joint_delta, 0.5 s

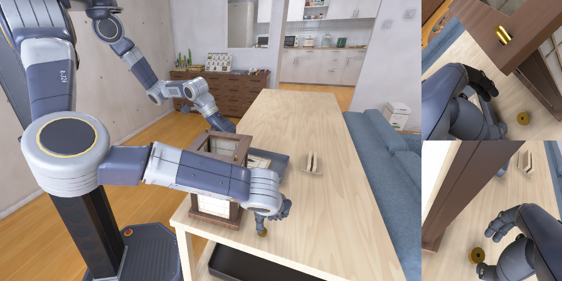R joints 59 58 -97 52 106 -47 -73, 535 -326 46, 0 0 -100, 64 77 0, 39, tips 15 20 124, 24 74 126, 6 74 126, -10 40 66, -21 39 60. L joints 12 31 -65 87 17 -65 19, 462 -71 127, -1 0 -100, -79 61 0, 39, tips 15 -20 124, 23 -74 125, 7 -74 125, -10 -40 66, -21 -39 60. Torso joints 707. Base. Camera 362 -698 512, 8 88 -47, 99 -11 -3

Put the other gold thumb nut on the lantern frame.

R500500500500500500501499t500500500m500500500r500500500l500500500 L500454480380477642464501t500500500i500500500m500500500r500500500l500499500 B500500500
